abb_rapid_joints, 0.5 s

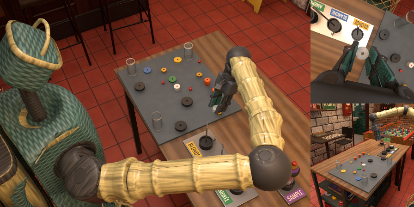R joints 115 48 68 106 -59 -90 62, 652 -205 1042, -31 6 -95, 16 99 1, 29. Torso joints 624. Base. Camera -52 -792 2124, 37 54 -76, 77 -63 -7
MoveAbsJ [114.7,47.8,67.9,106.3,-58.6,-90.4,62.3], vmax, fine, tool0;
g_MoveTo 28.7;
Set_torso [624.2];
Set_base [0.0,0.0,0.0];

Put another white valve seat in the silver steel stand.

MoveAbsJ [119.7,61.6,66.5,115.0,-59.6,-95.9,62.9], vmax, fine, tool0;
g_MoveTo 20.3;
